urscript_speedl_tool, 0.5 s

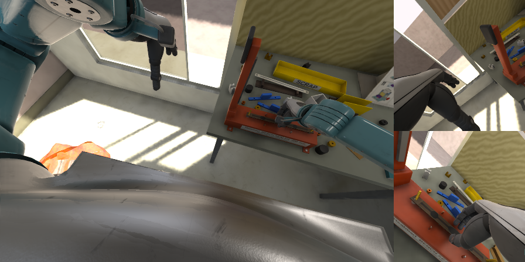R 321 490 278, 0 100 0, 31 0 95, 21, tips 15 29 124, 24 65 125, 7 65 125. L -77 253 292, 0 100 0, -24 0 -97, 96, tips 15 12 123, 21 -106 124, 4 -106 125. Base. Camera 1360, 0 90 43, 100 0 0

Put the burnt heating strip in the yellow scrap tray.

speedl(in_tool([0.000, 0.000, 0.011, 0.00, 0.00, 0.00]), a=5) # right
rq_move(252) # right
set_thumb([0.000, 0.004, 0.000]) # right
set_index([0.000, -0.012, 0.000]) # right
set_middle([0.000, -0.005, 0.000]) # right
speedl(in_tool([0.000, 0.000, 0.000, 0.00, 0.00, 0.00]), a=5) # left
rq_move(0) # left
set_thumb([0.000, 0.000, 0.000]) # left
set_index([0.000, 0.000, 0.000]) # left
set_middle([0.000, 0.000, 0.000]) # left
set_base([0.000, 0.000, 0.000])
